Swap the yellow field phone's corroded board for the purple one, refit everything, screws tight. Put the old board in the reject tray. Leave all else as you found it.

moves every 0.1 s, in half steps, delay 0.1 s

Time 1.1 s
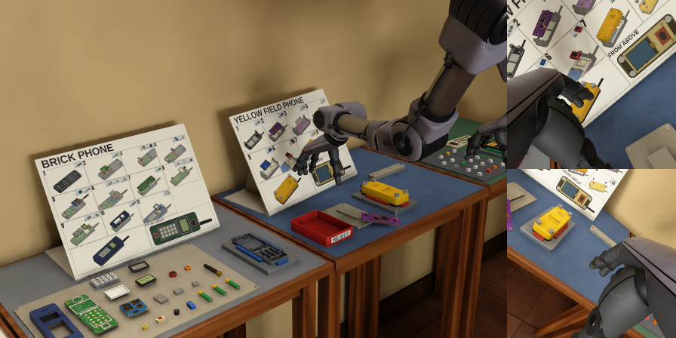C521 R653649644500600500437500578096t515488623i526605624m505606625r484606622l460602603e719605562 L542660653500600500563500422096t515512623i526395624m505394625r484394622l460398603e580599555

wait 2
Rr501490501l500498501
Rr504458494l505476507
Rr505437467l511447495
Rr504448447l512439467
Rr501477456l507461453
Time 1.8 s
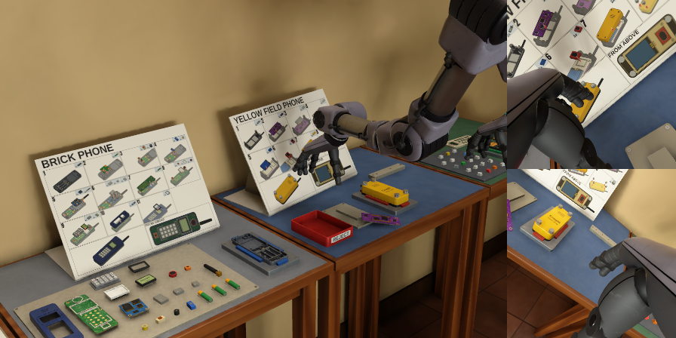C521 R653649644500600500437500578096t515488623i526605624m505606625r489551604l469562606e719605562 L542660653500600500563500422096t515512623i526395624m505394625r484394622l460398603e580599555

Rr500496478l502489465
Rr500499493l499502485
Rr500500495l500501494
R500494500 L500494500
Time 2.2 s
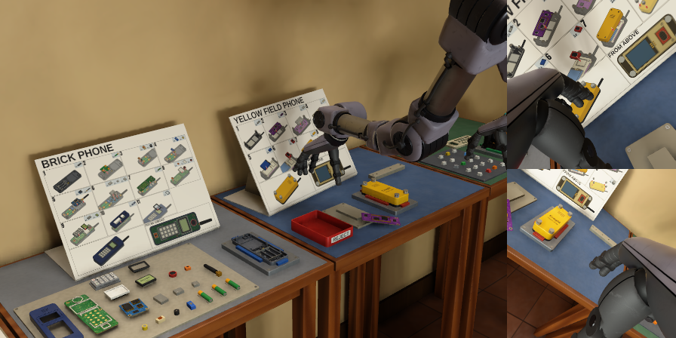C521 R653649644500600500437500578096t515488623i526605624m505606625r489539569l473538563e719605562 L542660653500600500563500422096t515512623i526395624m505394625r484394622l460398603e580599555

R500482500e500482500 L500482500e500482500
R500466500e500464500 L500466500e500464500
R500452500e501456502 L500452500e500456500
R500450500e503458503 L500450500e502458499
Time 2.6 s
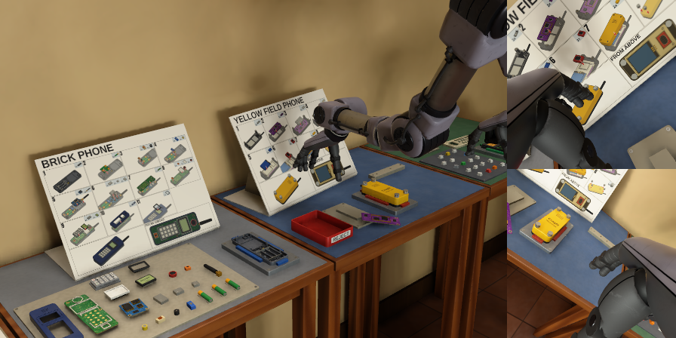C521 R653643644500600500437500578096t515488623i526605624m505606625r489540566l473538560e719598563 L542654653500600500563500422096t515512623i526395624m505394625r484394622l460398603e581593555

R500456500e501458502 L500456500e500460500
R500458500e500460500 L500458500e500460500
R500462500e498462501 L500462500e500460500
R500472500e497460497 L500472500e496458502
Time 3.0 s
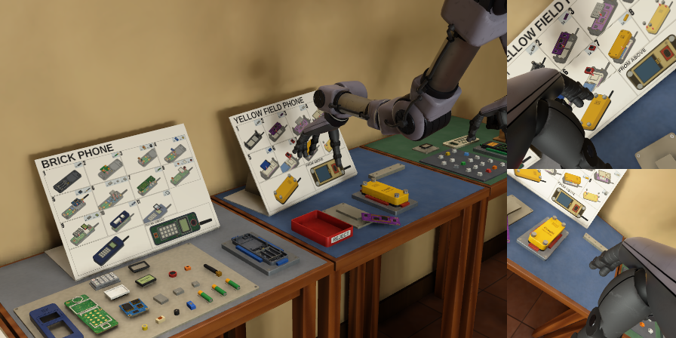C521 R653635644500600500437500578096t515488623i526605624m505606625r489540566l473538560e720592563 L542645653500600500563500422096t515512623i526395624m505394625r484394622l460398603e581587555

R500490500e494478496 L500490500e496474502
hold
R500500500
hold
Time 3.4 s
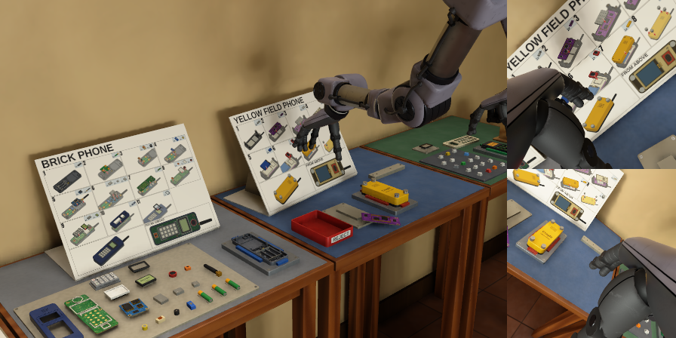C521 R653631644500600500438500578096t515488623i526605624m505606625r489540566l473538560e719587562 L542642652500600500563500422096t515512623i526395624m505394625r484394622l460398603e580581555

hold
hold
L496500500501498502500
L486500497504496505500
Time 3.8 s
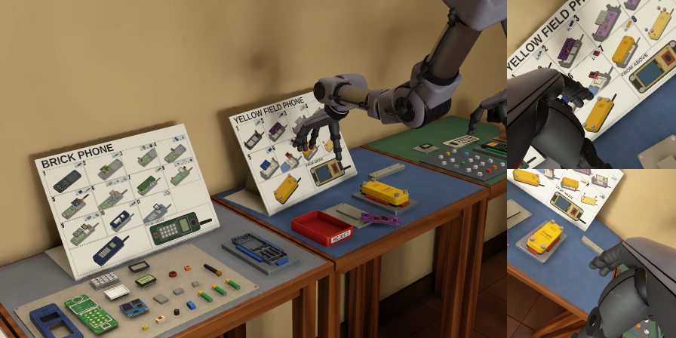C521 R653631644500600500437500578096t515488623i526605624m505606625r489540566l473538560e719587562 L541642653499600500563500422096t515512623i526395624m505394625r484394622l460398603e580581555

L473500494508490509500
L460500489511486515500
L449496487516484522500
L438490483520482526500
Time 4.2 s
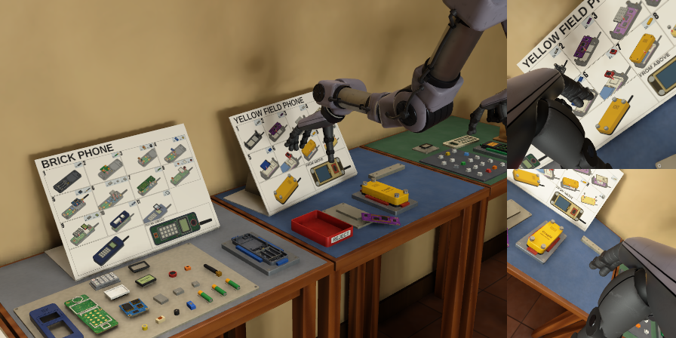C521 R653631644500600500437500578096t515488623i526605624m505606625r489540566l473538560e719587562 L533641651488599508569514429096t515512623i526395624m505394625r484394622l460398603e581584552

L431484477526482530500
L432476473529484533500
L435468469533488536500
L441458469537494536500
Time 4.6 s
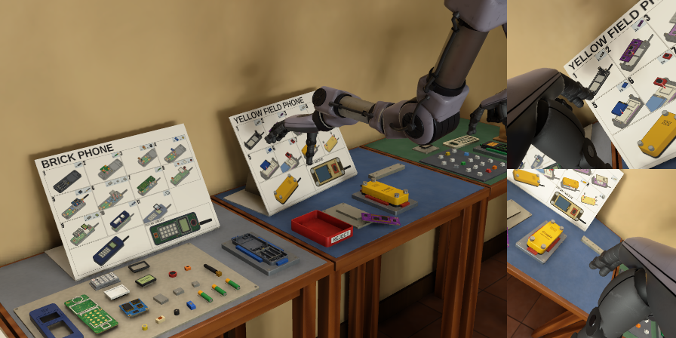C521 R653631644500600500437500578096t515488623i526605624m505606625r489540566l473538560e719587562 L517636646463589526569545444096t515512623i526395624m505394625r484394622l460398603e583588544

L454450468538502538500
L469430474541512539500
L488408483542524538500
L509398485539534536500
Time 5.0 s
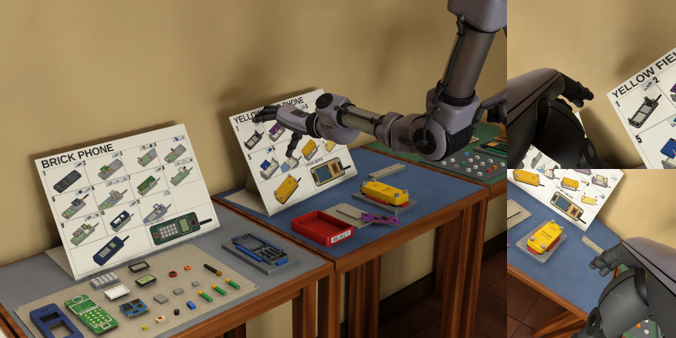C521 R653631644500600500437500578096t515488623i526605624m505606625r489540566l473538560e719587562 L509623642446568550552574456096t515512623i526395624m505394625r484394622l460398603e585592536

L530406483532542530500e521514456
L548420475522550526500
L563438469508554518500
L567462458494552511500
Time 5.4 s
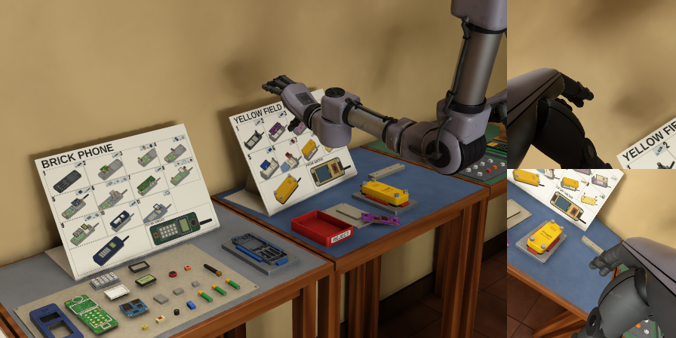C521 R653631644500600500437500578096t515488623i526605624m505606625r489540566l473538560e719587563 L519602637460544580517590460096t515512623i526395624m505394625r484394622l460398603e590596523

L567486448480548504500
L559506435468542496500
L549520422457532490500
L534526412451518488500
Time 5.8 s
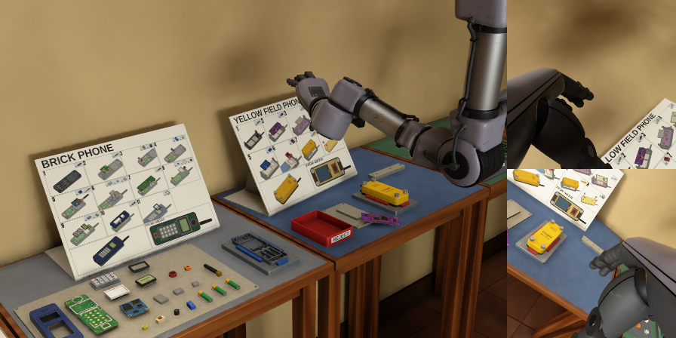C521 R653631644500600500437500578096t515488623i526605624m505606625r489540566l473538560e719587563 L533603623485562577503578437096t515512623i526395624m505394625r484394622l460398603e595597513

L520530400445508484500
L509528394445496482500
L501520391446484482500
L497514386449474483500
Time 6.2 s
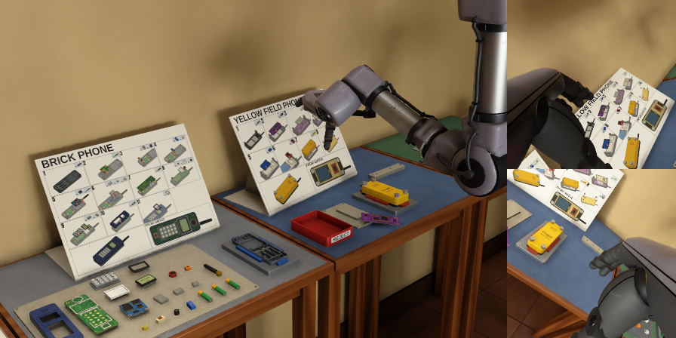C521 R653631644500600500437500578096t515488623i526605624m505606625r489540566l473538560e719587563 L537610600495589546513546412096t515512623i526395624m505394625r484394622l460398603e598598503

L493506386454466483500
L491498393459464485500
L493492401465462489500
L493490412471464493500
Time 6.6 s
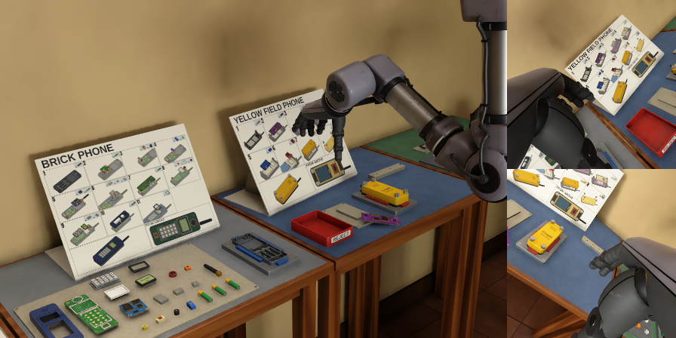C521 R653631644500600500437500578096t515488623i526605624m505606625r489540566l473538560e719587563 L535610575497599516541516410096t515512623i526395624m505394625r484394622l460398603e601597496

L496488424477466492500
L496488439482472494500
L497490453486478497500
L501492471490486498500
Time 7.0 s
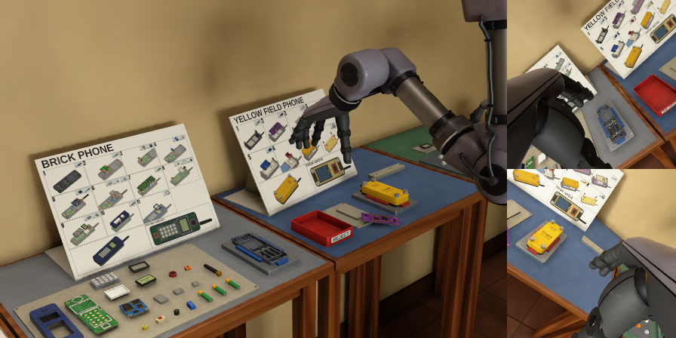C521 R653631644500600500437500578096t515488623i526605624m505606625r489540566l473538560e719587562 L534608560499600502560502420096t515512623i526395624m505394625r484394622l460398603e603596492

L501496487496492500500
hold
hold
hold
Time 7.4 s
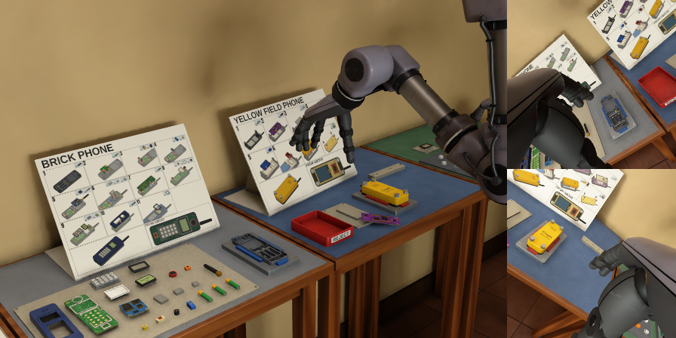C521 R653631644500600500437500578096t515488623i526605624m505606625r489540566l473538560e719587562 L535608558500600500563500422096t515512623i526395624m505394625r484394622l460398603e604596492

R500472500t500503501i500498501m500497500
R500442500t500506501i499494501m500494500
R502416499497502499500t500509501i499491501m500491500
R506408498494506496500t500510501i499490500m500490500
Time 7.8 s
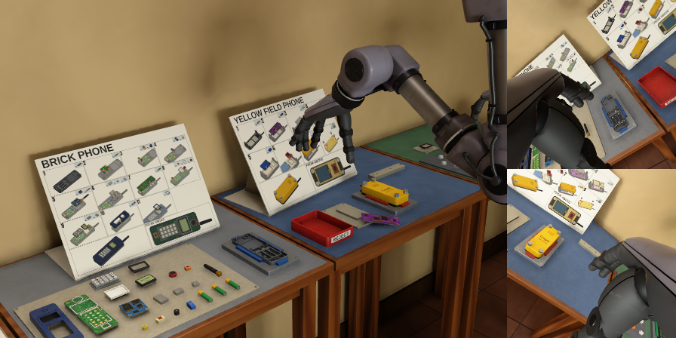C521 R653620644500600499438501578091t515494624i525599626m505601625r489540566l473538560e723585567 L535608558500600500563500422096t515512623i526395624m505394625r484394622l460398603e604596492

R512430497489514489500t500510500i499490500m500489500
R517464495485520485500t500511500i499490500m500489500
R520488491484524483500t500511500i499490500m500489500 L497498499499502498500
R523498492483524481500t500511500i499489500m500489500
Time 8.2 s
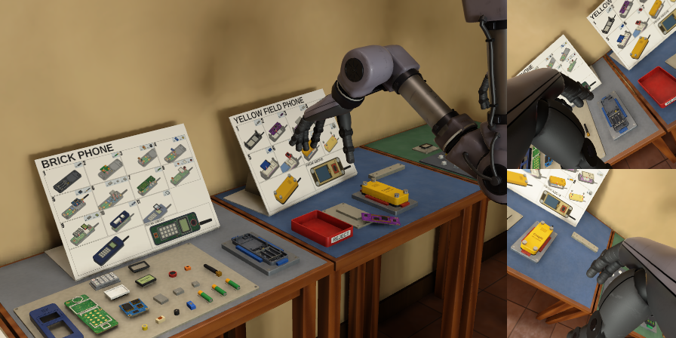C521 R657610643509599489450514586065t515507624i524586626m505587625r489540566l473538560e719588573 L535608558500600500562500422096t515512623i526395624m505394625r484394622l460398603e603596492

R520502491483524481500t500511500i499489500m500489500
R521500493484524478500t500510500i499489500m500489500
R515502494488518481500t500510500i499489500m500489500
R511502495490512487500t500509500m500489500
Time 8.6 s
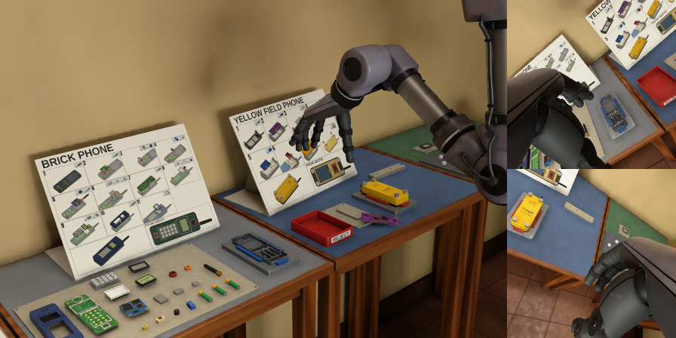C521 R661610641518596477466528590042t515518625i523574626m505575625r489540566l473538560e710592574 L534607558500600500562499422096t515512623i526395624m505394625r484394622l460398603e602596492

Rt500510500i499494500m500495500
R503500501498502496500t500504500i500495500m500495500
Rt500504500
Rt500506499i500495499m500495499r500500499l500500499
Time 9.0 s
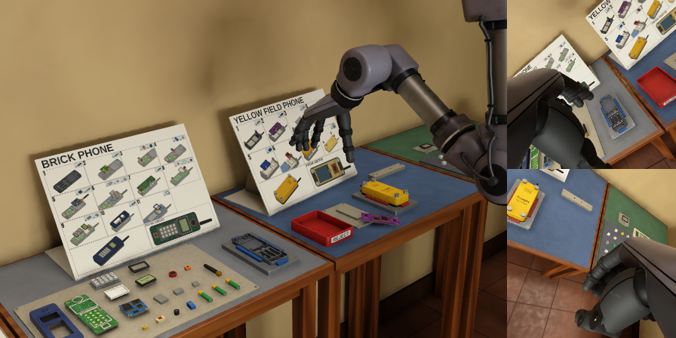C521 R663610640522594473471532590024t515527625i522566626m505566625r489540566l473538560e705594575 L534607558500600500562499422096t515512623i526395624m505394625r484394622l460398603e602596492

Rt500502500i500499500m500499500r500499500
Ri500501500r500500501 B505503500
Rr500500501 B513507500
Ri500501500l500500501 B523513500
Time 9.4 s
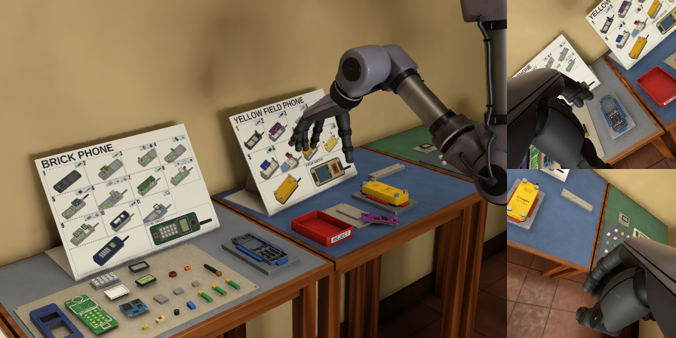C521 R660610641522594473471532590020t515529625i522565626m505564625r489540567l473538559e702594576 L532608559501600500562499422096t515512623i526395624m505394625r484394622l460398603e599596493

R498500501 B531517500
B539522500
B546526500
B552529500
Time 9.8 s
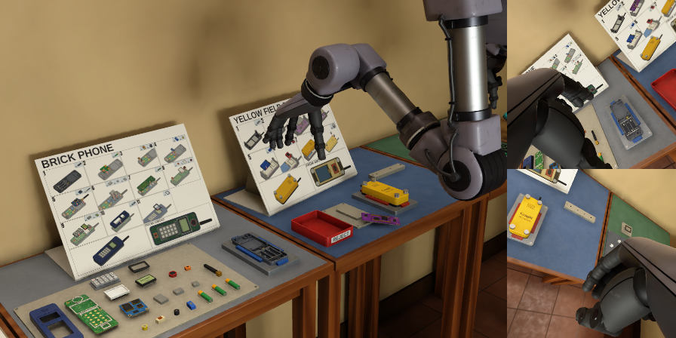C521 R646610647522594473471532590021t515529625i522565626m505564625r489540567l473538560e690594581 L518608565501600500562499422096t515512623i526395624m505394625r484394622l460398603e588596498

B555530500
B557532500
B558532500
B558532500
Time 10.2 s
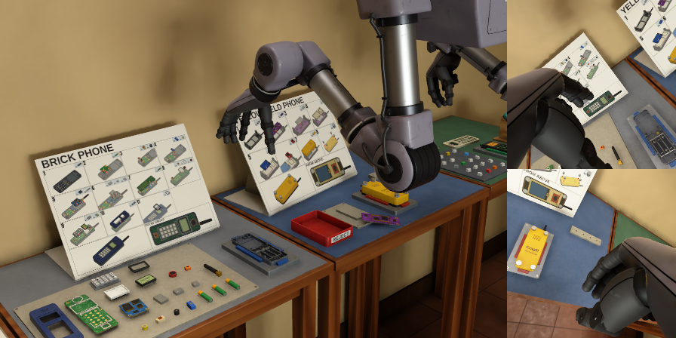C521 R616610659522594473471532590021t515529625i522565626m505564625r489540567l473538560e658594594 L488607577500600500562499422096t515512623i526395624m505394625r484394622l460398603e556596511

B555531500
B551529500
B546525500
L503502501 B540522500
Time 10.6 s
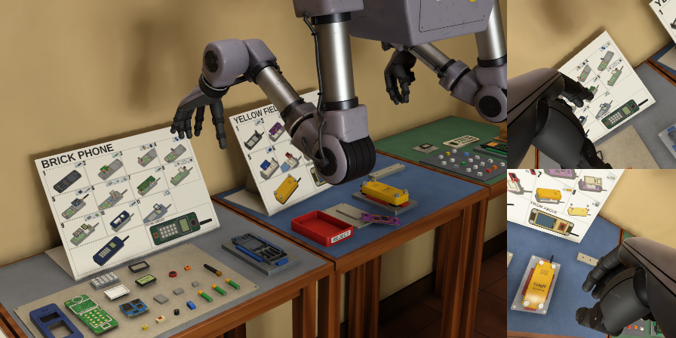C521 R595610668522594473471532590021t515529625i522565626m505564625r489540567l473538560e639594602 L466607585501600500562499422096t515512623i526395624m505394625r484394622l460398603e537596518

B532518500
B524513500
B515508500
hold
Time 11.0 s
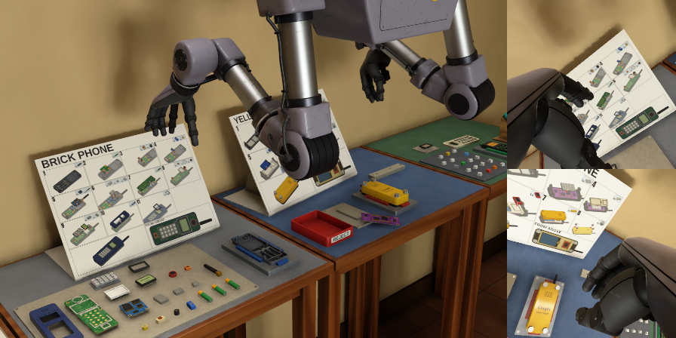C521 R580610674522594474471532590021t515529625i522565626m505564625r489540567l473538560e623594608 L452607592500600500562499422096t515512623i526395624m505394625r484394622l460398603e521596525

hold
hold
hold
hold
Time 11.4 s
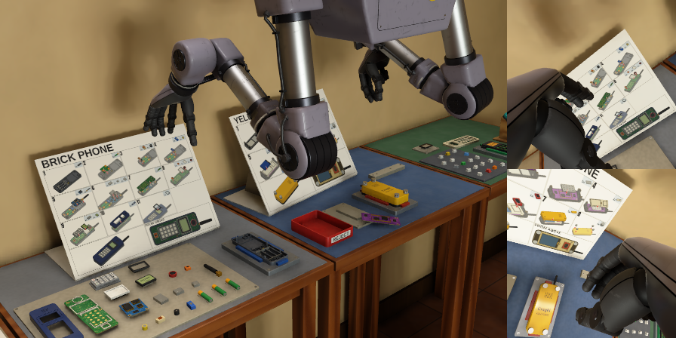C521 R580610674522594473471532590021t515529625i522565626m505564625r489540567l473538560e622594609 L452608592501600500562499422096t515512623i526395624m505394625r484394622l460398603e520596526

hold
R507518497508520499500 L499502498502514499500
R518538490515542496500 L500506496504528498500
R524558479522560495500 L499508487503540497500
R531570480527574493500 L502510490505548496500
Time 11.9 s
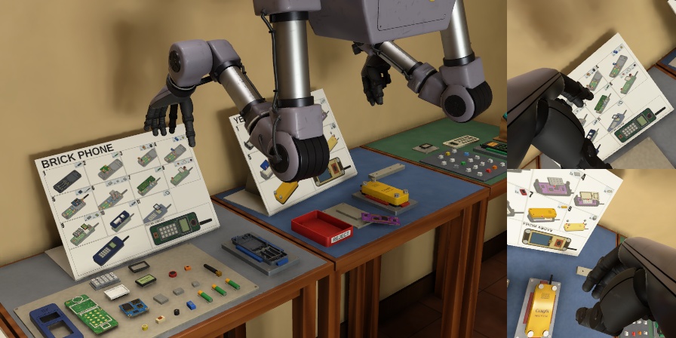C521 R582614673519595475485528595021t515529625i522565626m505564625r489540567l473538560e618595601 L452608591501600501554500416096t515512623i526395624m505394625r484394622l460398603e514595518

R530574479528580495500 L502508488507550495500
R533576480527584497500 L502510490507552495500
R533574480525584498500 L502510490507552495500
R533576481524586501500 L503510492509552496500
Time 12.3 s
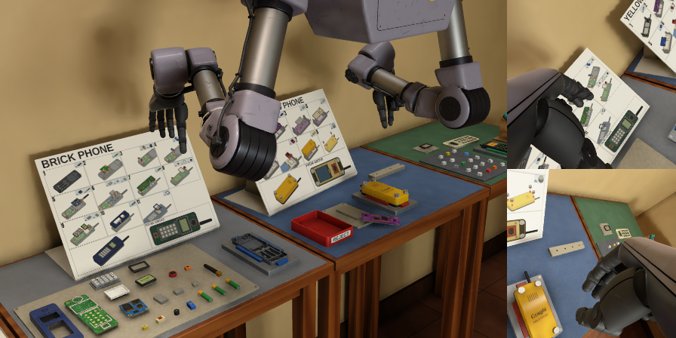C521 R589632668510599487550507587021t515529625i522565626m505564625r489540567l473538560e610592581 L453610589505600503515502401096t515512623i526395624m505394625r484394622l460398603e481576489

R528576479519584503500 L502510488509550496500
R526572480517584504500 L503510492509550496500
R520572481512588503500 L501510493510552498500
R514572481508588503500 L501510491510552498500
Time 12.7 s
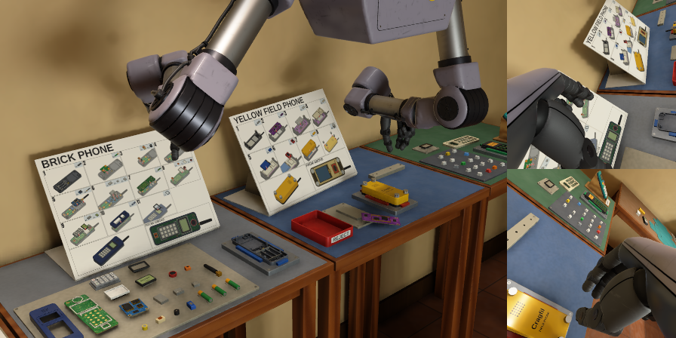C521 R594646665503600496588500548021t515529625i522565626m505564625r489540567l473538560e609593583 L453612587508599506482508402096t515512623i526395624m505394625r484394622l460398603e468563484

R507570482505586502500 L501510491510552498500
R503566481503582501500 L501510491510550498500
R500550485500566500500 L501506493508540499500
R498534490500548500500 L502504495506530499500
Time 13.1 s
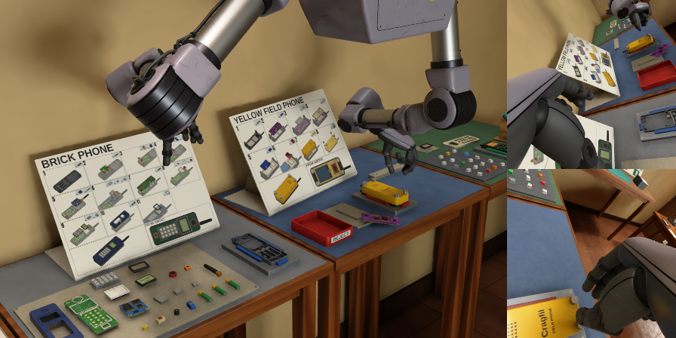C521 R596663660500600500598500479021t515529625i522565626m505564625r489540567l473538560e606596596 L454615585513599510443516419096t515512623i526395624m505394625r484394622l460398603e461561488

R498518494500524500500
L499502498500504500500
R500500500
R501498502500500500500
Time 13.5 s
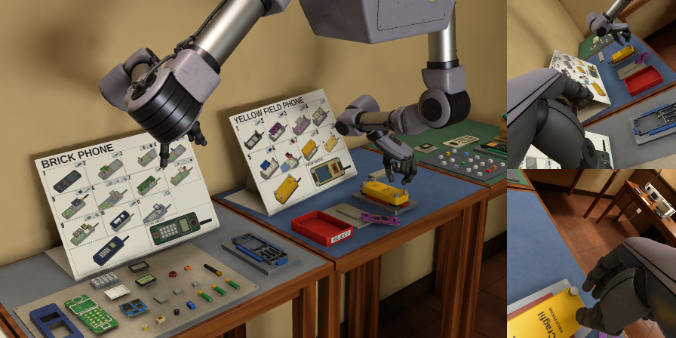C521 R596666659500600500593500464021t515529625i522565626m505564625r489540567l473538560e605597598 L454615585514598511435517426096t515512623i526395624m505394625r484394622l460398603e461563490

hold
R503502501500504500500
R519510503500520500500
R534518507500536500500
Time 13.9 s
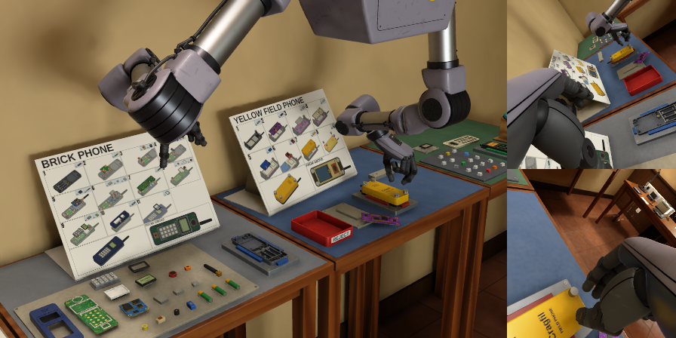C521 R597667659500600500592500461021t515529625i522565626m505564625r489540567l473538560e607597600 L454615585514599511435517426096t515512623i526395624m505394625r484394622l460398603e461563490

R532524508500530500500
R517528504500516500500
R504518498500506500500
R500506500
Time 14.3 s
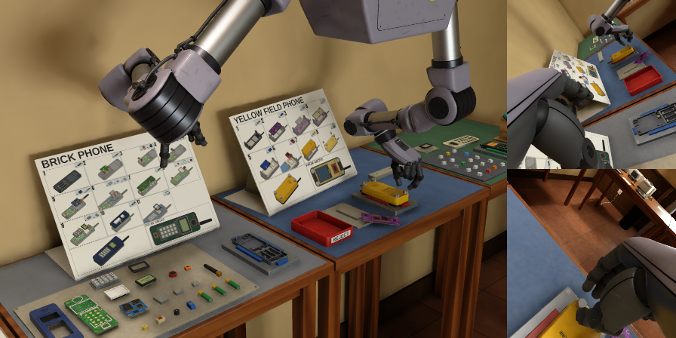C521 R602672660500600500584500445021t515529625i522565626m505564625r489540567l473538560e610597605 L454615585514598511435517426096t515512623i526395624m505394625r484394622l460398603e461563490

hold
hold
hold
R498502501
R500504500
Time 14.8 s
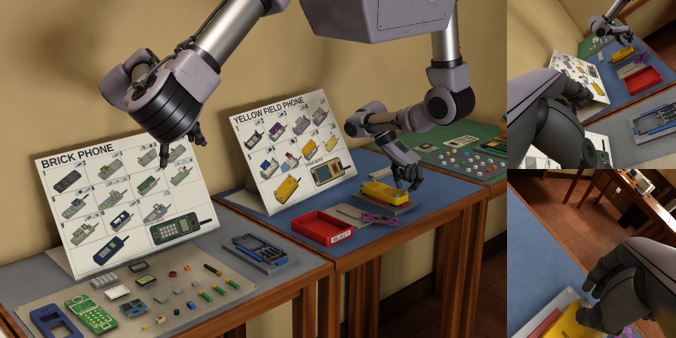C521 R602672660500600500583500445021t515529625i522565626m505564625r489540567l473538560e610597605 L454615585514599511435517426096t515512623i526395624m505394625r484394622l460398603e461563490

R500504500
R500504500
R500504500
R499504498
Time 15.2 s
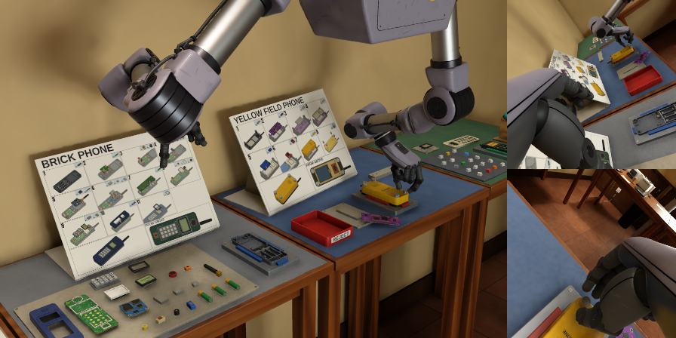C521 R602673661500600500583500445021t515529625i522565626m505564625r489540567l473538560e610597605 L454615585514599511435517426096t515512623i526395624m505394625r484394622l460398603e461563490

R499506498
R500506500
R501504502
R500504500
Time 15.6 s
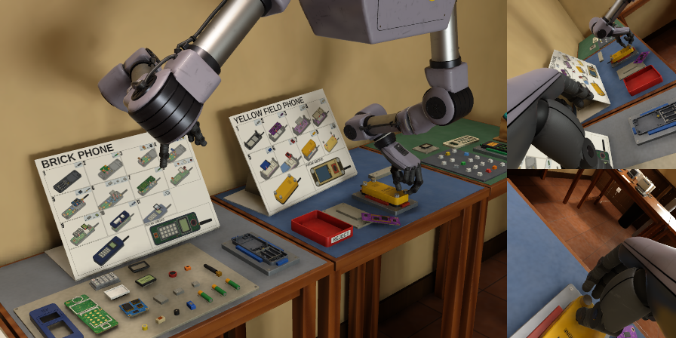C521 R602675661500600500583500445021t515529625i522565626m505564625r489540567l473538560e609597606 L454615585514598511435517426096t515512623i526395624m505394625r484394622l460398603e461563490

R500506500
R500500500
hold
Rt500499500
R500500500
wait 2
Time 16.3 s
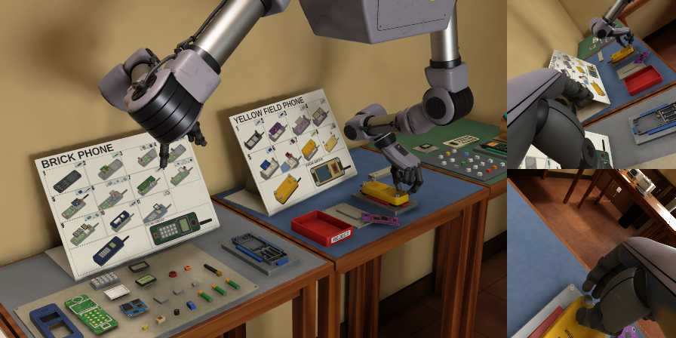C521 R602675661500600500583500445021t515529624i522565626m505564625r489540567l473538560e609597606 L454615585514598511435517426096t515512623i526395624m505394625r484394622l460398603e461563490

R501500497t500503500i500497500m500497500
Rt500505500i499494500m500495500
R501500497t500505500m500495500
R501500497t500505500i499494500m500495500
R501500497498496501500t500505500i499494500m500495500
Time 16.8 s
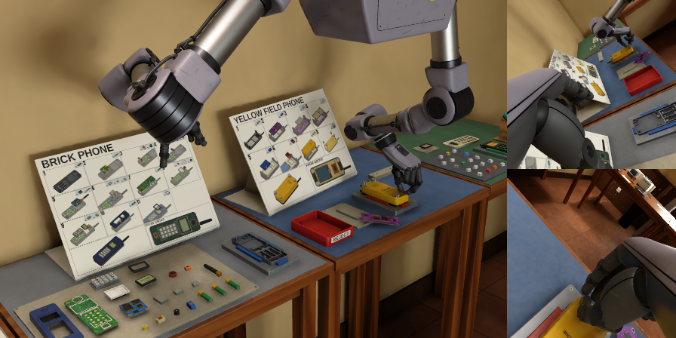C521 R602675660500600500583500445012t515533625i522560626m505560625r489540567l473538560e610597605 L454615585514599511435517426096t515512623i526395624m505394625r484394622l460398603e461563490

R502500499498492501500t500500499i499494500m500495500
R500500500500490500500t500500499i500499499m500494499
R500500500500486500500t500503500i500498499m500497500
R498500501500476500500t501510498i500495498m500499499r500500499l500500499
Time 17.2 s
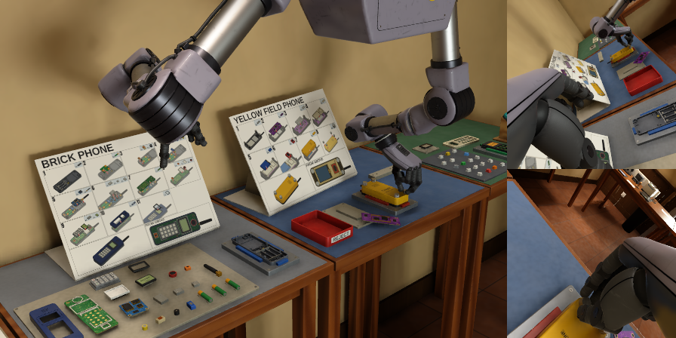C521 R602674660500600499587500451008t515532625i521557626m505554626r489540567l473538560e610597604 L454615585514599511435517426096t515512623i526395624m505394625r484394622l460398603e461563490

R498500501500462500500t501515496i499491498m500498498r500500497l500500497
R500500500503432501500m500497498
R500500500503406501500m500495497r500500497
R500500500500394500500t501513496i499490496m500494497r500500497l500500498
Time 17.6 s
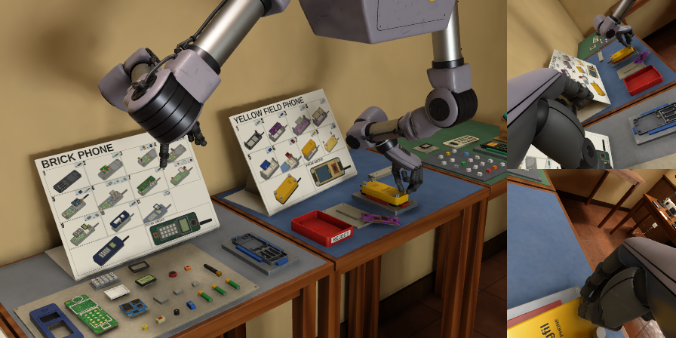C521 R602674660499600500599501487006t515535625i521557627m505555625r489540564l473538557e609596597 L454615585514599511435517426096t515512623i526395624m505394625r484394622l460398603e461563490

R500500500500388500500t501515495i499489496r500500497l500500498
R500500500502388499500m500494497r500500497l500500498
R500500500503388501500t502516495r500500497l500500498
R500500500501388502500l500501498
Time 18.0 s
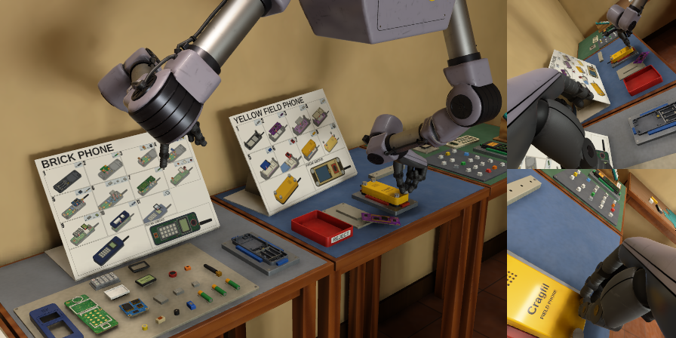C521 R602674660500600499569500573005t514535625i521556626m505555625r489540560l473538555e620589579 L454615585514599511435517426096t515512623i526395624m505394625r484394622l460398603e461563490

R500500500501390502500r500501497l500501498
R500500500501390502500
R499500498501394502500l500501498
R499498498501412502500r500501499
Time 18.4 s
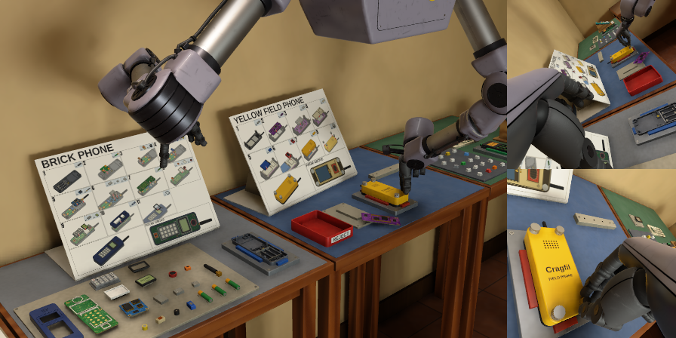C521 R602674660501600500493500600005t514535625i521556626m505555625r488541557l473539553e638581578 L454615585514598511435517426096t515512623i526395624m505394625r484394622l460398603e461563490

R500500500501434502500
R498500501501440502500
R501498502499444503500r500501499l500501499
R501500502498442501500
